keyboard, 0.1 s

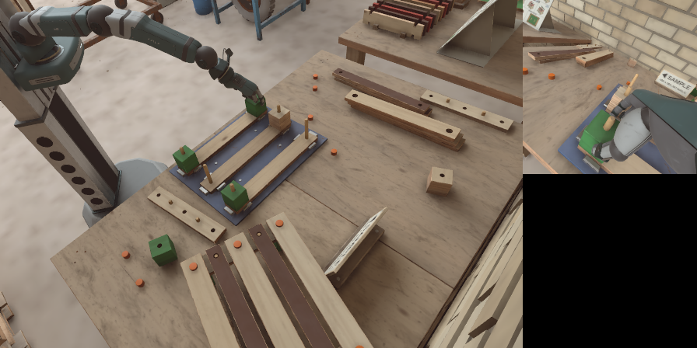R -122 810 1014, 19 95 26, 80 1 -60, 34, tips 15 13 124, 15 79 125, 6 45 63. Base. Camera 1738, -9 77 63, 99 12 0

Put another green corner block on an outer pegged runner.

> thumb 0 -5 0 index 0 5 0
